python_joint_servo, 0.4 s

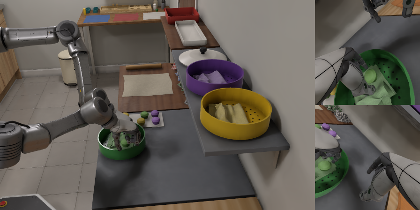R joints 73 54 -87 103 46 -51 68, 724 -161 132, 0 0 -100, 97 26 0, 37, tips 13 14 134, 16 87 135, 7 47 80, -11 43 71. L joints 92 27 -120 92 39 -43 110, 699 -16 49, 0 0 -100, -98 19 0, 34, tips 13 -16 134, 16 -87 136, 6 -47 80, -11 -43 71. Torso joints 739. Base. Camera 778 -1116 919, 6 84 -54, 100 -9 -3
right.servo_j([1.278, 0.948, -1.512, 1.795, 0.804, -0.886, 1.189])
right.gripper.move(0.037)
right.move_thumb(0.013, 0.014, 0.134)
right.move_index(0.016, 0.087, 0.135)
right.move_middle(0.007, 0.047, 0.080)
right.move_ring(-0.011, 0.043, 0.071)
left.servo_j([1.603, 0.474, -2.092, 1.610, 0.678, -0.750, 1.922])
left.gripper.move(0.034)
left.move_thumb(0.013, -0.016, 0.134)
left.move_index(0.016, -0.087, 0.136)
left.move_middle(0.006, -0.047, 0.080)
left.move_ring(-0.011, -0.043, 0.071)
torso.move(0.739)
base.move(0.000, 0.000, 0.000)

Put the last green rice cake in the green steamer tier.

right.move_index(0.016, 0.088, 0.135)
right.move_ring(-0.011, 0.043, 0.070)
left.servo_j([1.664, 0.537, -2.105, 1.662, 0.708, -0.699, 1.865])
left.move_index(0.016, -0.086, 0.136)
